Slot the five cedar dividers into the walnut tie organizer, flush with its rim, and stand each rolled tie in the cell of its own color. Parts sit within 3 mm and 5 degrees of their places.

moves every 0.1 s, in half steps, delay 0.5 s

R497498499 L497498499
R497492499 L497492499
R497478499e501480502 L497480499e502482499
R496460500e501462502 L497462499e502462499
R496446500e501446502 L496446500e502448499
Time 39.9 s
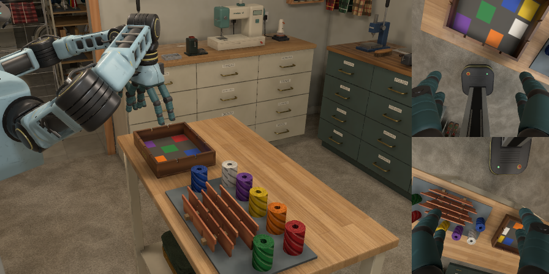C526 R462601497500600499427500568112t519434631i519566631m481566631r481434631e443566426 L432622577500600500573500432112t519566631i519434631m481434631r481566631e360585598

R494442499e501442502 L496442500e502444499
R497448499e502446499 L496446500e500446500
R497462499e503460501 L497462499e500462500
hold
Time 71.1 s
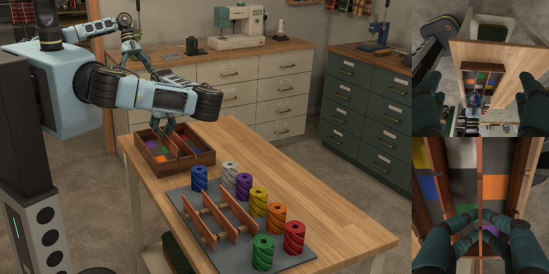C526 R460662592495599510409500459000t519493630i519508629m481507630r481493630e499604519 L426624669524588458587499549112t519566631i519434631m481434631r481566631e348587653

R499534498
R499536498
R501532497
R499526498
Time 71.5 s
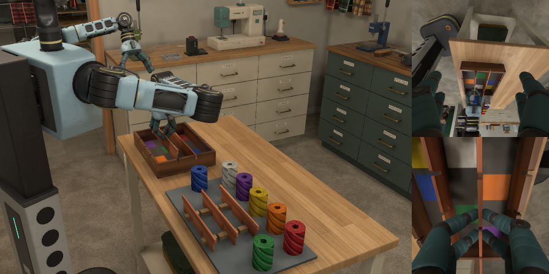C526 R460665592495599511409500459000t519493630i519508629m481507630r481493630e499605519 L426624669524588458587499549112t519566631i519434631m481434631r481566631e348587653

R498516497
hold
hold
hold
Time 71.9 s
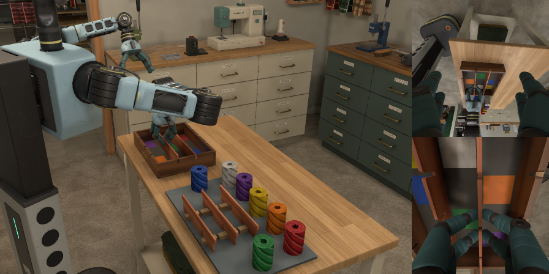C526 R460670592495599511409500459000t519493630i519508629m481507630r481493630e498608519 L426624669524588458587499549112t519566631i519434631m481434631r481566631e348587653

Rt500508496i500487494m500487494r500513494
Rt500501500i500501500m500501500r500501500
Rt500498500i500502500m500502500r500498500
Rt500497500i500503500m500503500r500497500
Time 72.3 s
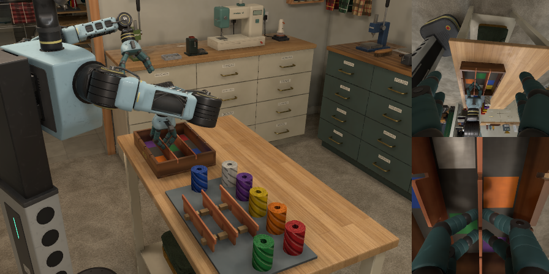C526 R460673592495599511409500459000t519492630i519508630m481508630r481492630e498609519 L426624669524588458587499549112t519566631i519434631m481434631r481566631e348587653

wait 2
Rr500499500
Rt500498500i500501500m500502500r500498500
Rt500498501i500502501m500502501
Rt500498501m500502501r500498501
Ri500502501m500502501
Rt500499500
R499496498e500492504
R499476498
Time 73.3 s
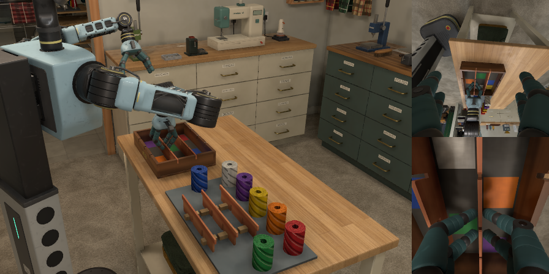C526 R460673592495599511409500459009t519487631i519512630m481513631r481487631e498609519 L426624669524588458587499549112t519566631i519434631m481434631r481566631e348587653

R502448496
R508414486
R520392468
R544410430497500499500
R568442394496500498500
R585476369493500497500
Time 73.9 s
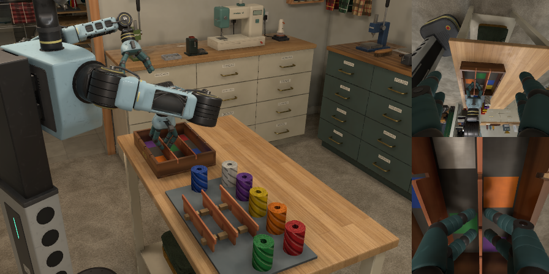C526 R460671592495599512409500459011t519486631i519513631m481514631r481486631e498606519 L427624669524588458587499549112t519566631i519434631m481434631r481566631e348586653

R592492357
R592500353493500497500
R592500353493500497500
R589500352493500497500
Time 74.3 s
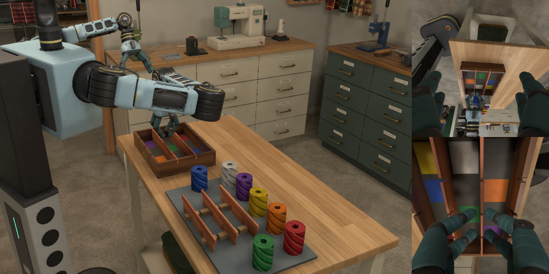C526 R465656586495599512409500460011t519486631i519513631m481514631r481486631e501600508 L426624669524588458587499549112t519566631i519434631m481434631r481566631e348586653

R589500352492500498500
R588500350492500498500
R590500349493500497500
R590500349493500497500e415460409
